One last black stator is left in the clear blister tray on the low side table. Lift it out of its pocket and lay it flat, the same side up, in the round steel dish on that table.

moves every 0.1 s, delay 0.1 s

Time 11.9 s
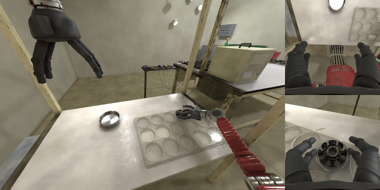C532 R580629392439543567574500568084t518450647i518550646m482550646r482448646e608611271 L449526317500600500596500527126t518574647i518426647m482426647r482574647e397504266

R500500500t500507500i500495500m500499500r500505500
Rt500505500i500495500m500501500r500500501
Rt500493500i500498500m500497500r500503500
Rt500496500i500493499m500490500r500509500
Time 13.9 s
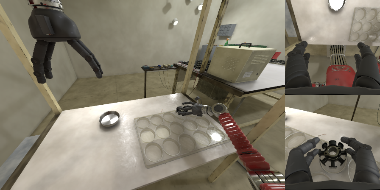C532 R579619392439543567574500568054t518459647i518529645m482548647r482452647e611609272 L449526317500600500596500527126t518574647i518426647m482426647r482574647e397504266

R501497499
hold
hold
R492494498
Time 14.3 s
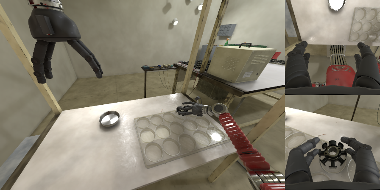C532 R579619392439543567574500568054t518459647i518529645m482548647r482452647e611609272 L449526317500600500596500527126t518574647i518426647m482426647r482574647e397504266

R484490497500498500500
R474487495500497500500
R467486494500496500500
R458487492500495500500
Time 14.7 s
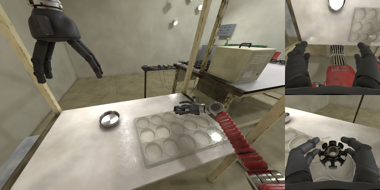C532 R571616391437543565572500570054t518459647i518529645m482548647r482452647e610609273 L449526317500600500596500527126t518574647i518426647m482426647r482574647e397504266

R454487491500494500500
R451489491500494500500
R450490491500494500500
R451492491500494500500
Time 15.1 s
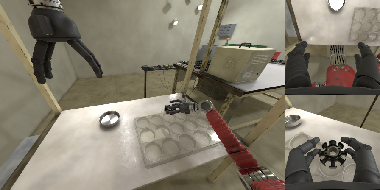C532 R551612387432544559566500575054t518459647i518529645m482548647r482452647e606611275 L449526317500600500596500527126t518574647i518426647m482426647r482574647e397504266

R449493491500494501500
R449494491500494501500
R450495490500494500500
R451495490500494500500
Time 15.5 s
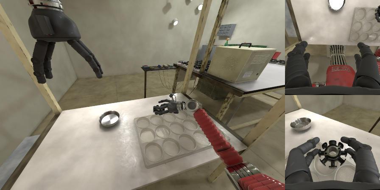C532 R529610383427544553559500581054t518459647i518529645m482548647r482452647e598613279 L449526317500600500596500527126t518574647i518426647m482426647r482574647e397504266

R450496491500494500500
R451496491500494500500
R450497491500494500500
R451498491500495500500
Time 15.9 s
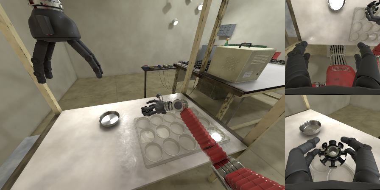C532 R507609380423544546551500586054t518459647i518529645m482548647r482452647e588614284 L449526317500600500596500527126t518574647i518426647m482426647r482574647e397504266

R450498491500495500500
R450498491500494500500
R450498491500494500500
R450499491500494500500
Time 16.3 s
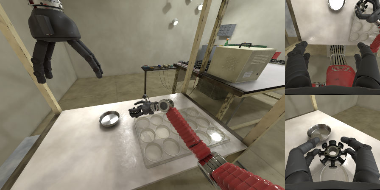C532 R485609376419544539544500590054t518459647i518529645m482548647r482452647e576615289 L449526317500600500596500527126t518574647i518426647m482426647r482574647e397504266

R452499491500495500500
R456499491500495501500
R462499493500496501500
R471499494500496500500
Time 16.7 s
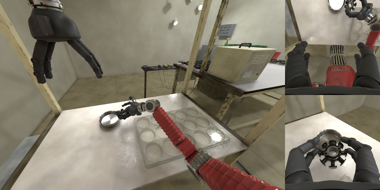C532 R467610373417544534538500593054t518459647i518529645m482548647r482452647e562613292 L449526317500600500596500527126t518574647i518426647m482426647r482574647e397504266

R479499495
R489499497
hold
hold
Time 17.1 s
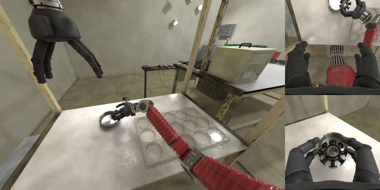C532 R457611371416544530534501594054t518459647i518529645m482548647r482452647e556612293 L449526317500600500596500527126t518574647i518426647m482426647r482574647e397504266

hold
hold
hold
R500497499
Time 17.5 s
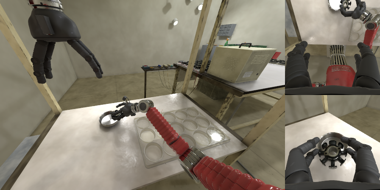C532 R457611371416544531534501594054t518459647i518529645m482548647r482452647e556612293 L449526317500600500596500527126t518574647i518426647m482426647r482574647e397504266

hold
hold
hold
hold
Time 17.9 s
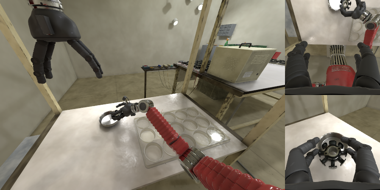C532 R457611371416544531534501594054t518459647i518529645m482548647r482452647e556612293 L449526317500600500596500527126t518574647i518426647m482426647r482574647e397504266

hold
R494498502
R485498505
R473499509
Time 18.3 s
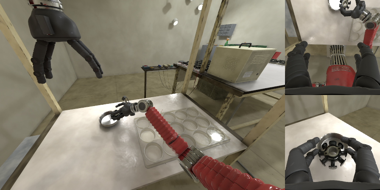C532 R455611372416544531534501594054t518459647i518529645m482548647r482452647e555612294 L449526317500600500596500527126t518574647i518426647m482426647r482574647e397504266

R464501512
R465505512
R473510509
R483516506
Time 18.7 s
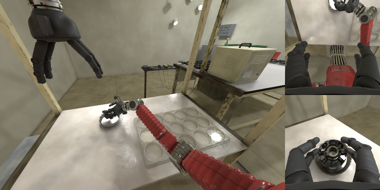C532 R441613377416544530534501594054t518459647i518529645m482548647r482452647e543606297 L449526317500600500596500527126t518574647i518426647m482426647r482574647e397504266

R491518503501500500500
R496518501
R499515500500500500500
R500511499
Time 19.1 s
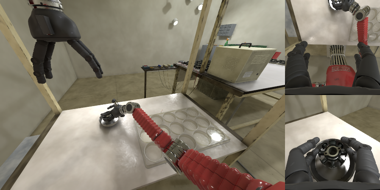C532 R437622378415544530534500594054t518459647i518529645m482548647r482452647e538604297 L449526317500600500596500527126t518574647i518426647m482426647r482574647e397504266

R500508499
R500505499
R500503499
R501500499
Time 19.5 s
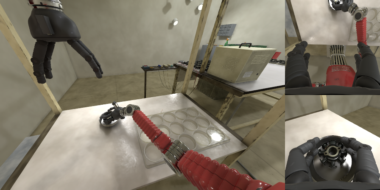C532 R437626378415544530534500594054t518459647i518529645m482548647r482452647e538605296 L449526317500600500596500527126t518574647i518426647m482426647r482574647e397504266

R501500499
Rr500515499
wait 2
Rt500499500i500502500m500487499r500513499
Rt500494500i500512501m500495500r500506500
Rt500488500i500522501m500504500r500497500
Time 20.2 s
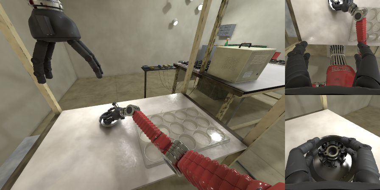C532 R437626378415544530534500594054t518459647i518529645m482548647r482451647e538605296 L449526317500600500596500527126t518574647i518426647m482426647r482574647e397504266

Rt500488500i500523501m500507500r500495500
Rm500508500r500494500
Rm500505500r500496500
hold
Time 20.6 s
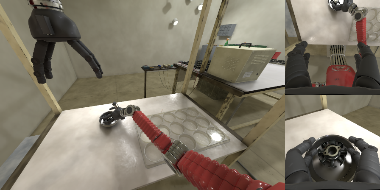C532 R437627378416544530534500594090t518446647i518552647m482553647r482446647e538605296 L449526317500600500596500527126t518574647i518426647m482426647r482574647e397504266

R500498500r500501500
Rr500501500
hold
Rm500502499
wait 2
R501492499t500496500i500504500m500506500r500497500
R501484499m500507500r500496500
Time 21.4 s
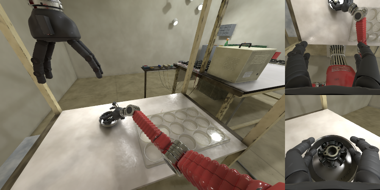C532 R437626378416544530534500594093t518446647i518554647m482555646r482445647e537605296 L449526317500600500596500527126t518574647i518426647m482426647r482574647e397504266

R503475498500500499500t500496500m500504500
R506469497500500498500m500500501
R512464495498500496500m500498500
R518463493497500494500
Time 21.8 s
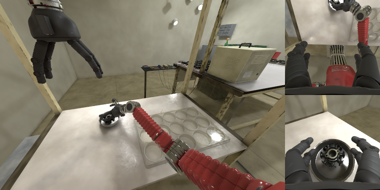C532 R438619378416545530534500594100t518442647i518558647m482560646r482442647e539604298 L449526317500600500596500527126t518574647i518426647m482426647r482574647e397504266

R521467492498500494500m500499500
R522473492498499494500
R517482493498499495500
R513487495499500497500
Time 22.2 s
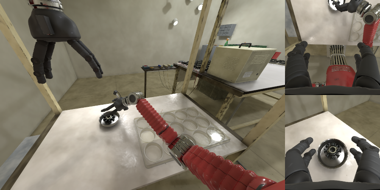C532 R447604375420553529534500594101t518441647i518558647m482559647r482442647e545602301 L449526317500600500596500527126t518574647i518426647m482426647r482574647e397504266

R507494496
hold
hold
R500498500
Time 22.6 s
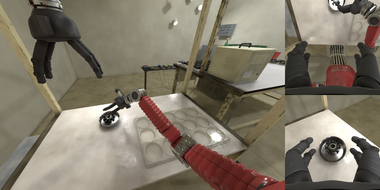C532 R450602374422556528534500594101t518441647i518558647m482559647r482442647e547602302 L449526317500600500596500527126t518574647i518426647m482426647r482574647e397504266

hold
hold
hold
hold
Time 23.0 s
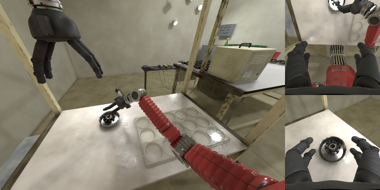C532 R450601374422556528534500594101t518441647i518558647m482559647r482442647e547602302 L449526317500600500596500527126t518574647i518426647m482426647r482574647e397504266

hold
hold
hold
hold
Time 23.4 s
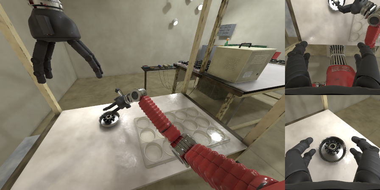C532 R450601374422556528534500594101t518441647i518558647m482559647r482442647e547602302 L449526317500600500596500527126t518574647i518426647m482426647r482574647e397504266

done
